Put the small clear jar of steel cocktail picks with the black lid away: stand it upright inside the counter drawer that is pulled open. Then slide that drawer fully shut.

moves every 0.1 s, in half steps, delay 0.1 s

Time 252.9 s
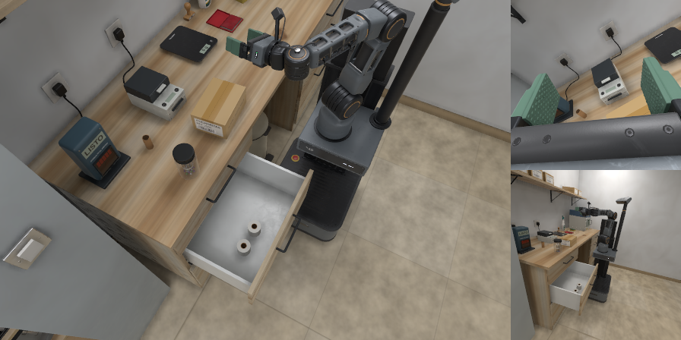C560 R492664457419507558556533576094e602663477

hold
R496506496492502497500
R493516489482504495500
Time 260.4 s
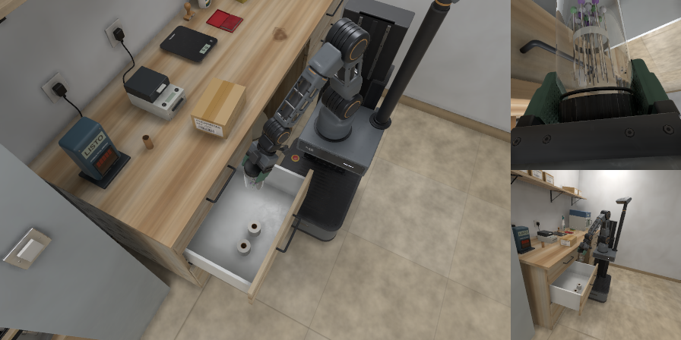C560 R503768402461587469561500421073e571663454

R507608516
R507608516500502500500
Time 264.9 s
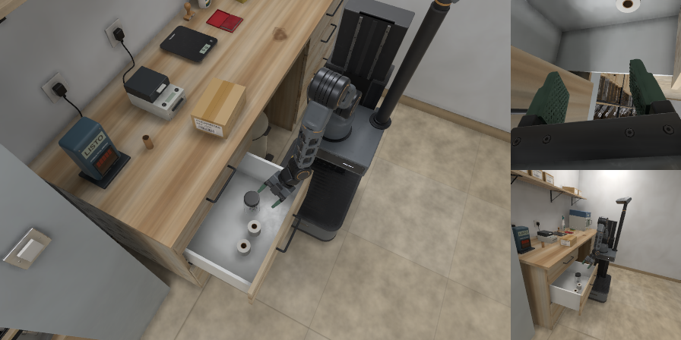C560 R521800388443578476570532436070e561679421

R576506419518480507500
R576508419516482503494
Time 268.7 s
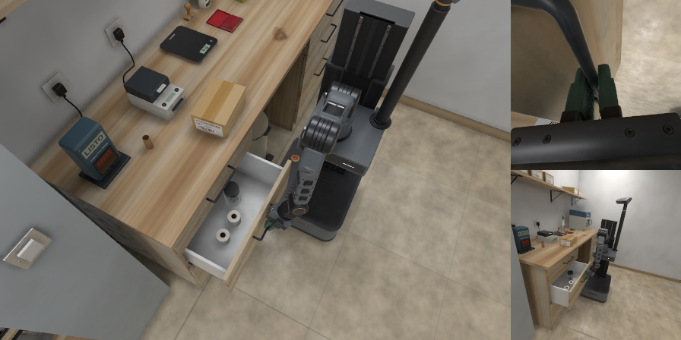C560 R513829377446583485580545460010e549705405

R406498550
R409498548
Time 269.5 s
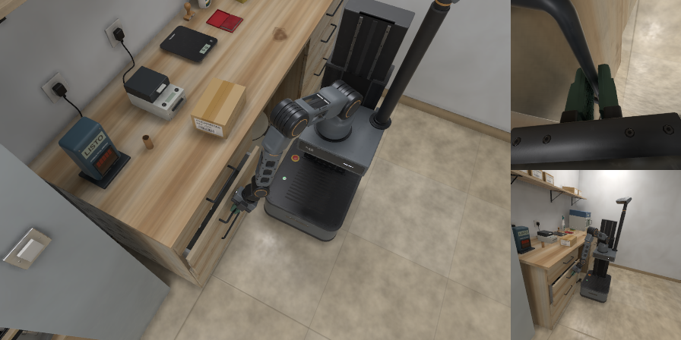C560 R483829393446583485580545460010e531707419

R487498509
R489498507
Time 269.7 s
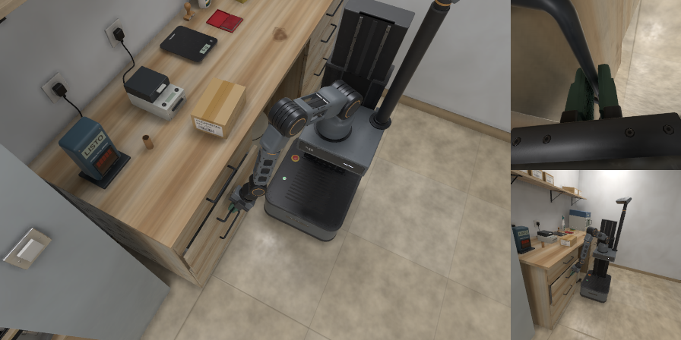C560 R481829394446583486580545460010e530708420

R492498505
R494498504
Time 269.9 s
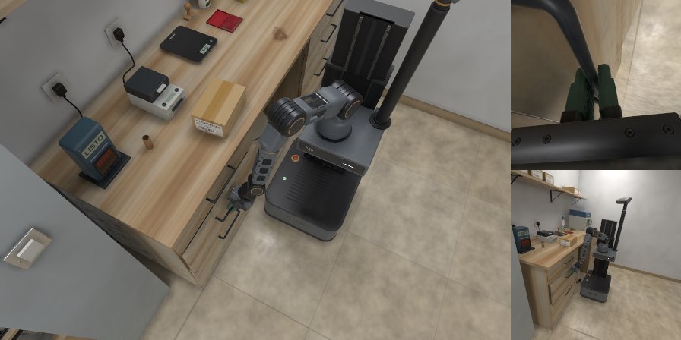C560 R479829394446583486580545460010e529708420

R496498504
R496498504
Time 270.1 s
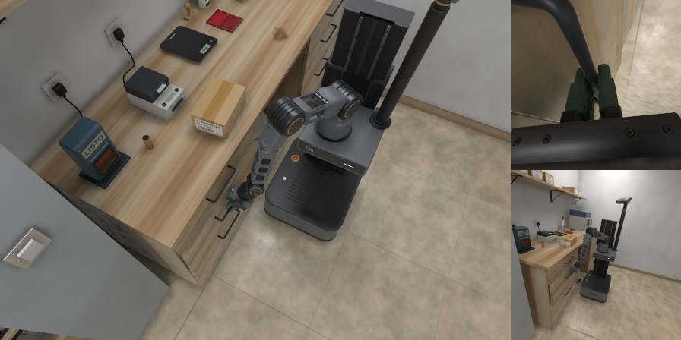C560 R479829395446583486580545460010e529708421

R496498504
R498498504
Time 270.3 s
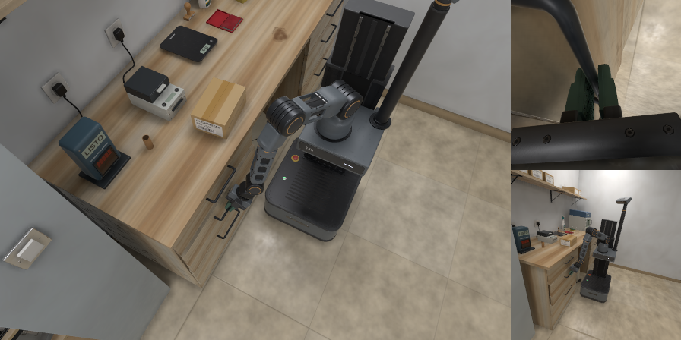C560 R477829396446583486580545460010e528708421

R500498502
R502498500
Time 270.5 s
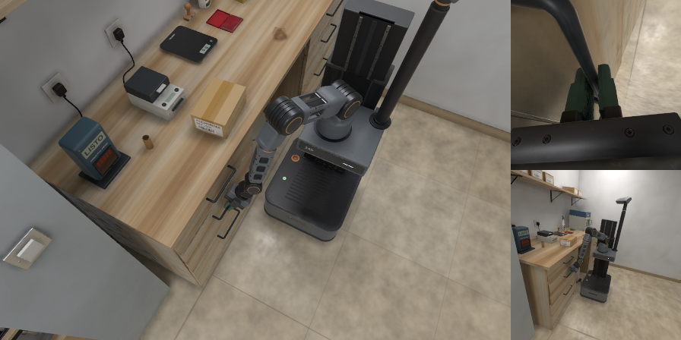C560 R476829396446583486580545460010e528708422

R504498500
R502498500
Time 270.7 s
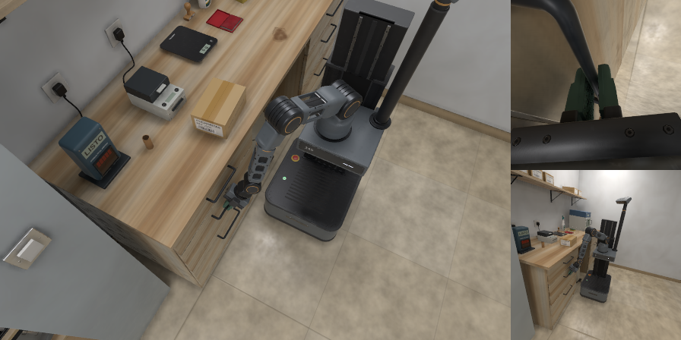C560 R476829396446583486580546460010e528709422

R500498502
R496498504
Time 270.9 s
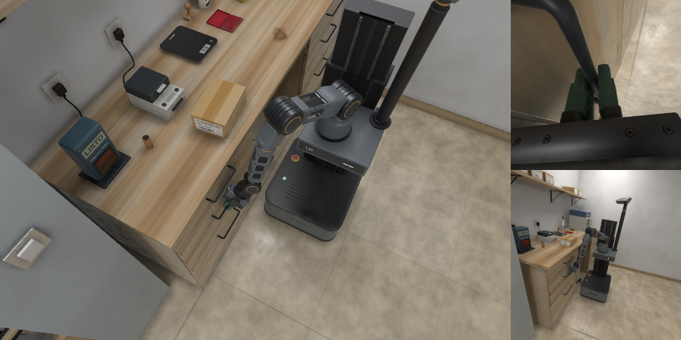C560 R475829396446583486580545460010e528709422

R496498504
R496498504
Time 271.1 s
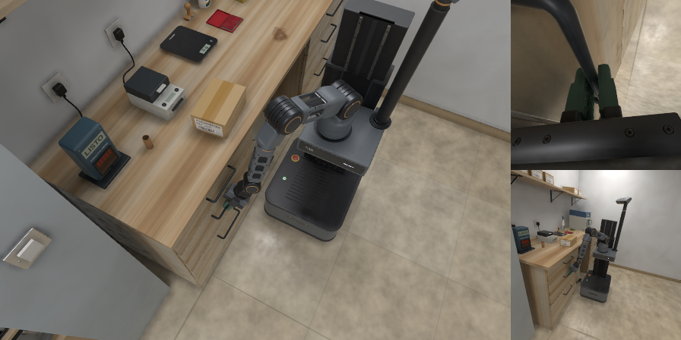C560 R475829397446583486580545460010e527709422

hold
hold
R500500500500500500500
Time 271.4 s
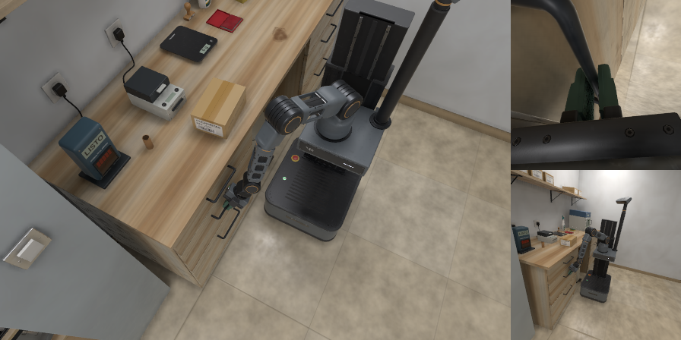C560 R475829397446583486580545460010e527709423

hold
hold
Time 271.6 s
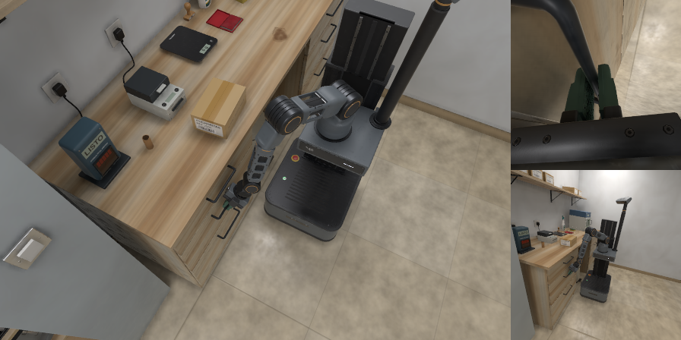C560 R475829397446583486580545460010e527709423

hold
R500500500
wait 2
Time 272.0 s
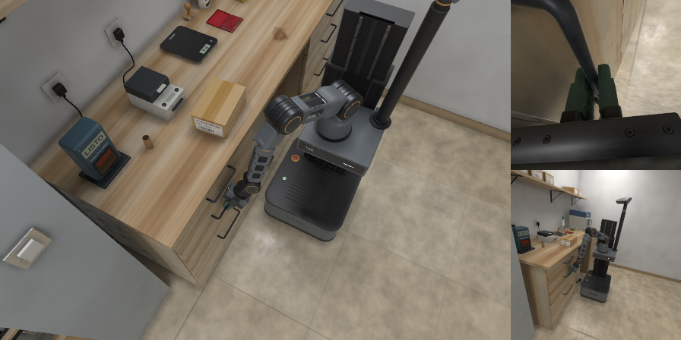C560 R475829397446583486580545460010e527709423

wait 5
R500500500500500500518
hold
hold
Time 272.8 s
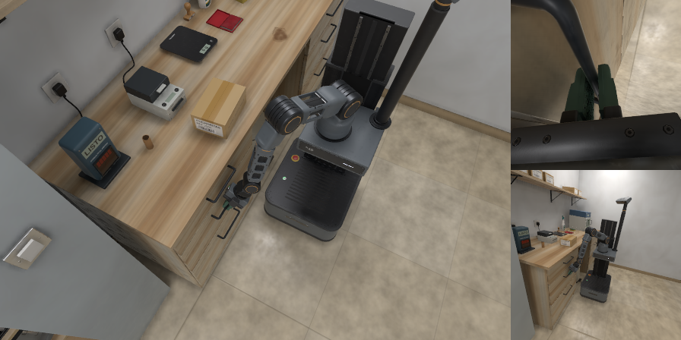C560 R475829397446583486580545460010e527709423

hold
hold
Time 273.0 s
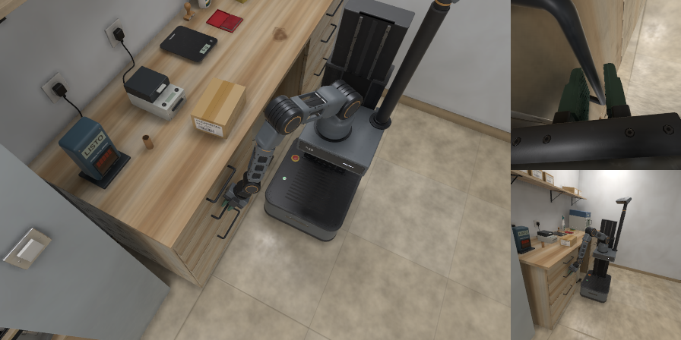C560 R475829397446583486580545460025e527709423

hold
R502498500
R508484505500502502500
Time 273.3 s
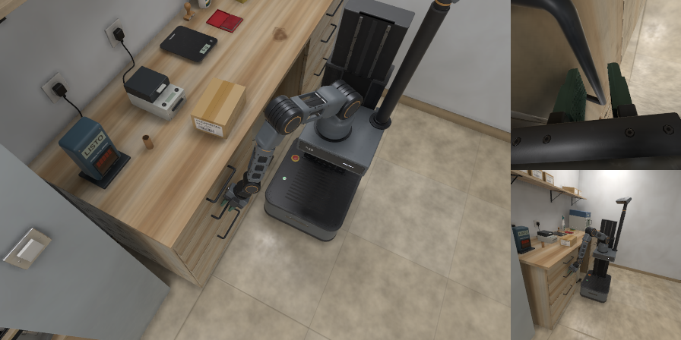C560 R475829397446583486580545460028e527708422

R517468509
R534452506
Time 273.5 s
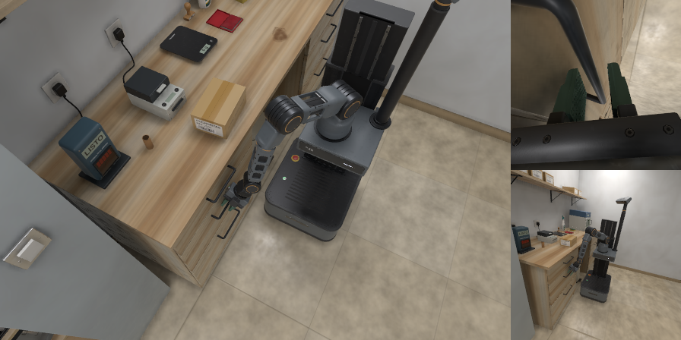C560 R476826397446583486579545459028e529705423

R550446499500500500540
R567450484500500500540
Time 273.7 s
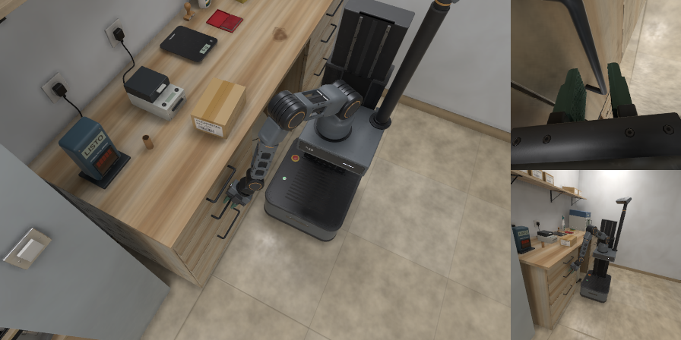C560 R479822398445583486579545459028e531702423

R576458475500500500540
R578464469500500500540
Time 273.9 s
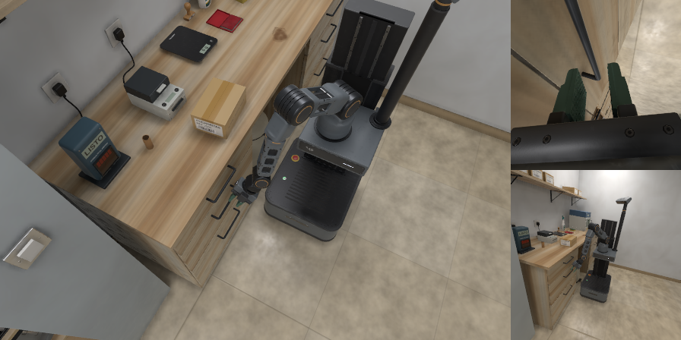C560 R486817397445583486579545459028e536696423

R572470469500500498540
R558478474500500498540
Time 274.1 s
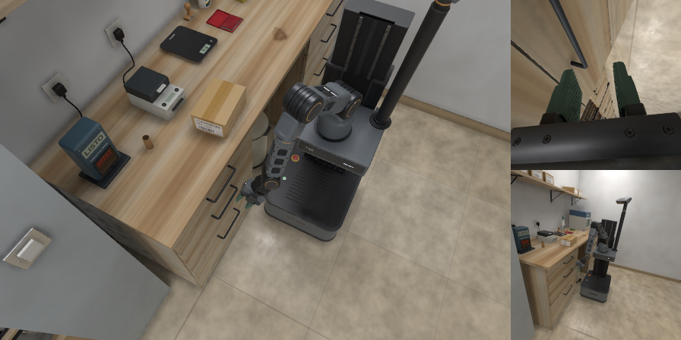C560 R495813393445582486579546459043e542692421

R541484481500500500540
R523492489500500500533
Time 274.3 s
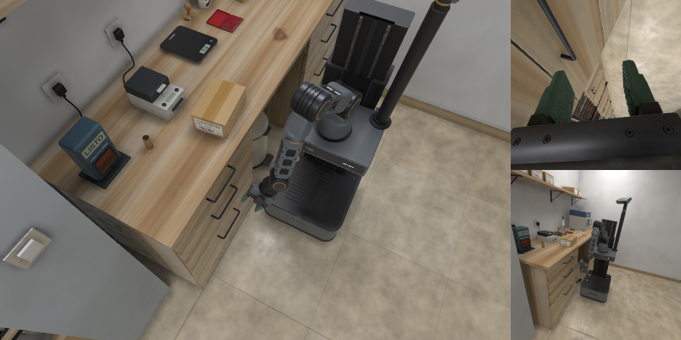C560 R501810390446583486579545459061e547689419

hold
hold
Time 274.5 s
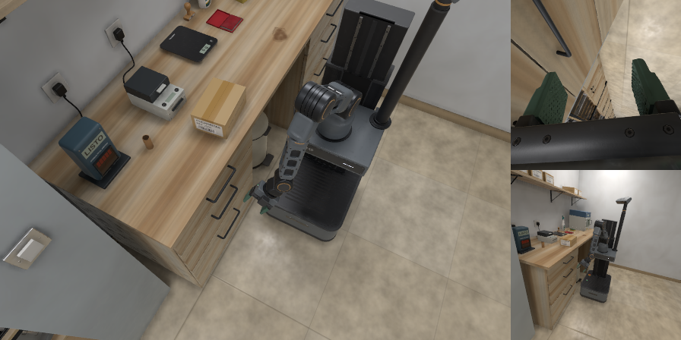C560 R504809389445583486579545459079e549688419

hold
hold
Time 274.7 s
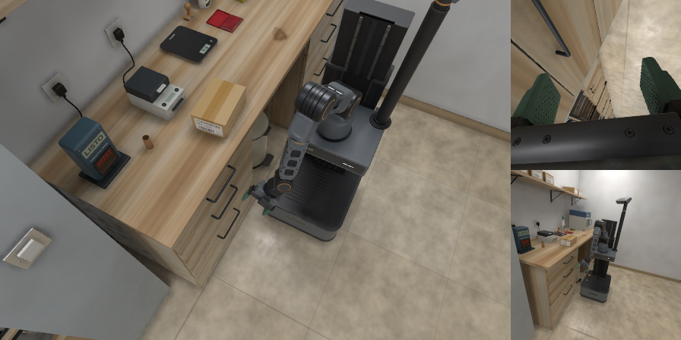C560 R504809389446583486579545459094e549688418

hold
hold
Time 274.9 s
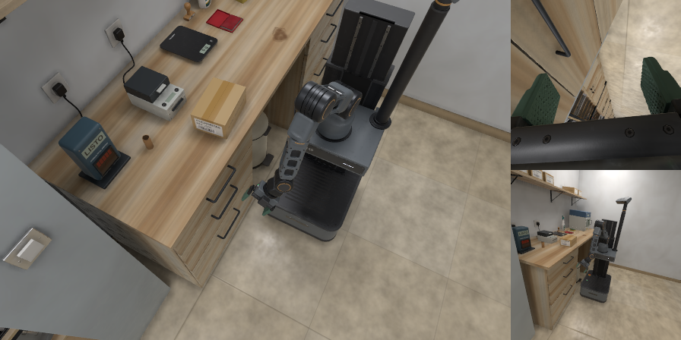C560 R504809389446583486579545459094e549688419

hold
hold
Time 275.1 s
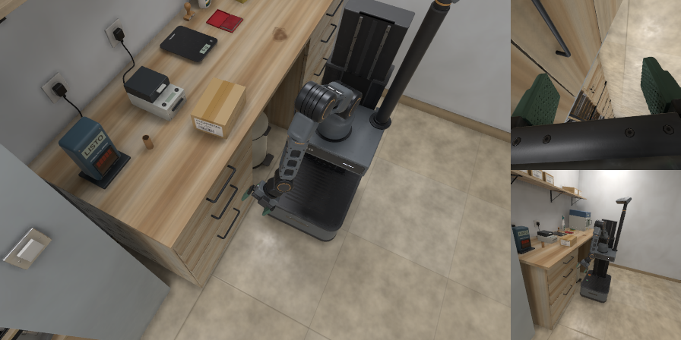C560 R504809389446583486579545459094e549688419

hold
hold
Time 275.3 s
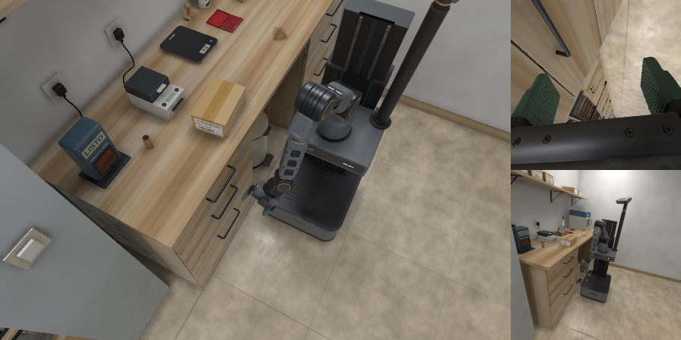C560 R504809389446583486579545459094e549688419

hold
hold
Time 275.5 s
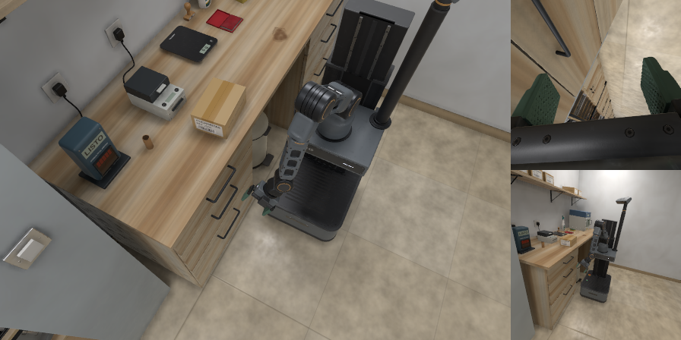C560 R504809389446583486579545459094e549688419

done
